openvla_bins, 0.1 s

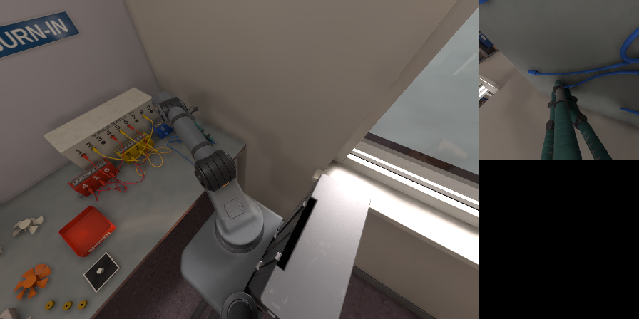R -164 -109 942, 71 52 48, -68 30 67, 14. Base. Camera 727, 0 -58 -82

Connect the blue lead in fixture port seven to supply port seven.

128 126 126 128 128 128 1 128 128 128
